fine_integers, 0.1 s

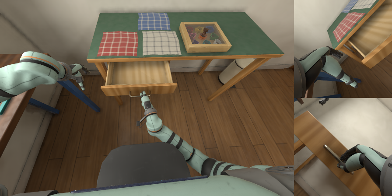R 472 -14 712, 75 14 -64, 63 12 77, 2, tips 13 34 103, 18 50 104, 3 47 104. L 501 252 857, -1 0 -100, -100 0 1, 81, tips 13 10 103, 18 -89 104, 3 -90 105. Base. Head -5 50. Camera 187 -6 1254, 44 -6 -89, -9 -100 2
47152,-1360,71166,15591,18804,8807,169,1348,3388,10339,1789,4980,10422,348,4653,10428,50143,25181,85726,22163,-22162,-43,8060,1267,1038,10329,1783,-8904,10426,343,-8953,10525,0,0,0,-877,8716

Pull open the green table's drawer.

46426,-1325,71322,15574,18797,8812,0,1610,5845,9049,1689,3485,9772,412,3891,10010,50094,25186,85764,22167,-22166,-37,8060,1267,1038,10329,1783,-8904,10426,343,-8953,10525,-16,18,0,-883,8711
